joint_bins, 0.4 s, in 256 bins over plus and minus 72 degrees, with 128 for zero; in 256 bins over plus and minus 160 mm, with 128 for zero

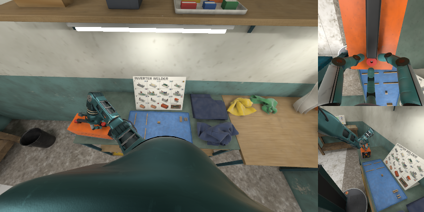R joints -55 40 62 42 -105 91, 310 450 151, -1 0 -100, 90 -43 -1, 39, tips 0 -28 153, 24 14 152, -24 14 152. Torso joints 783. Base. Camera 98 14 844, 53 10 -84, 19 -98 0

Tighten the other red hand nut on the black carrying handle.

128 135 114 123 115 101 42 128 130 127 125 127 127 130 126 127 128 128 128 128
